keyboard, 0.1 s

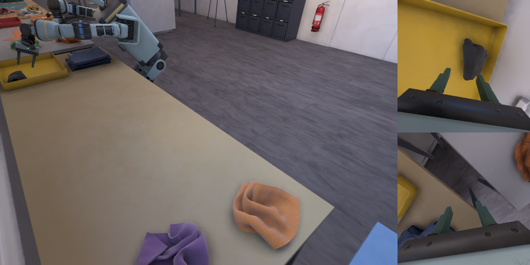R -1078 492 1911, -1 100 -1, -4 1 100, 54. L -1077 530 1377, -38 89 -24, -76 -45 -47, 60. Base. Camera 626, 0 61 79, 100 0 0

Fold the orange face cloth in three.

L> d9 r8 w2 e2
